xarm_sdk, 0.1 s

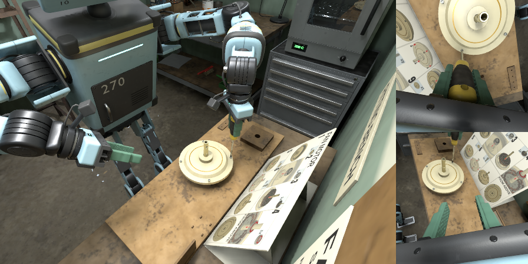R 447 -202 288, 34 70 -63, 93 -15 34, 46. L 535 112 211, 0 1 -100, -86 52 0, 31. Base. Camera 807 -335 694, -50 51 -69, 73 69 -2
right.set_servo_cartesian([447.0, -202.0, 288.1, 151.6, -44.5, 101.7])
right.set_gripper_position(359)
left.set_servo_cartesian([534.8, 111.9, 210.9, -180.0, 0.5, -121.0])
left.set_gripper_position(243)
base.move(0.0, 0.0, 0.0)

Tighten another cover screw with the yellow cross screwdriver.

right.set_servo_cartesian([447.1, -202.0, 287.8, 151.6, -44.6, 101.6])
left.set_servo_cartesian([535.7, 112.3, 210.9, -180.0, 0.5, -121.8])
left.set_gripper_position(3)
